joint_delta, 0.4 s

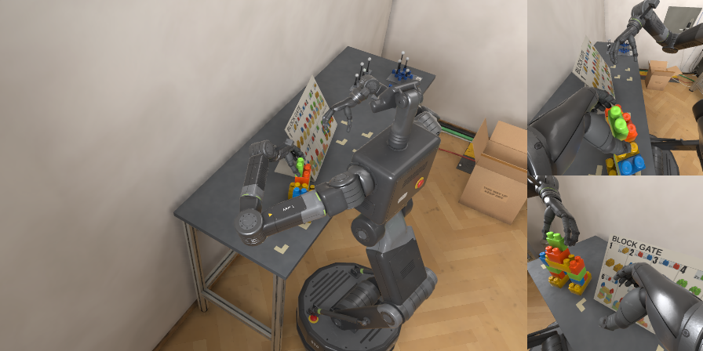R joints 28 53 -15 122 93 -78 19, 351 -166 236, -31 45 -84, 80 60 2, 80, tips 15 -1 124, 21 94 125, 4 94 125, -13 95 122, -28 96 107. L joints 58 62 -55 122 114 -63 8, 304 117 244, -49 -35 -79, -58 81 0, 81, tips 15 1 124, 21 -94 126, 4 -94 126, -13 -94 122, -27 -91 108. Torso joints 378. Base. Camera -540 1123 1540, 50 -48 -72, -69 -72 0

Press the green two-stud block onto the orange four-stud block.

R500500500500500500500501t500500500m500501500r500500500l500500500 L548517546467569429499500t500499500i500500500m500500500r500500500l499495498 B500500500
